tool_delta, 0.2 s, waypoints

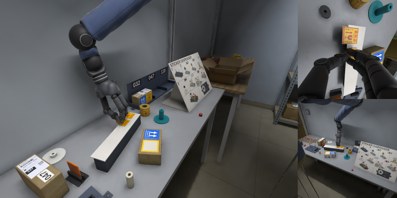R -144 374 558, 32 94 -12, 88 -35 -32, 0, tips 0 -9 176, 15 7 178, -15 8 178. Base. Camera 458, -1 45 89, 100 3 0

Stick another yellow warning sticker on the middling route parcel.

R503523466t500504499i500497499m500497499 B500500500
